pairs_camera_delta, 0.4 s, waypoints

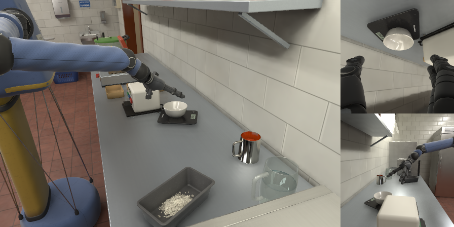R -24 -106 1257, 41 28 87, -86 -19 47, 152, tips 0 -92 176, 15 91 178, -15 90 178. Camera 639, -4 -90 -43

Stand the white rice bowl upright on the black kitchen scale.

done
